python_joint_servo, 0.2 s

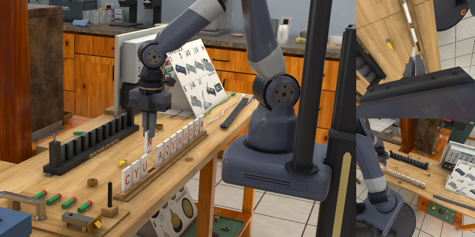R joints -35 26 104 0 50 -55, 363 217 931, 0 0 -100, -100 0 0, 7. Torso joints 498. Base. Camera -239 1512 1389, 36 -89 -28, -92 -38 5
arm.servo_j([-0.618, 0.455, 1.813, 0.001, 0.869, -0.957])
arm.gripper.move(0.007)
torso.move(0.498)
base.move(0.000, 0.000, 0.000)

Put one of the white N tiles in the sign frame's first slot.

arm.servo_j([-0.583, 0.470, 1.683, 0.000, 0.988, -0.991])
arm.gripper.move(0.000)
base.move(0.000, 0.000, -0.001)
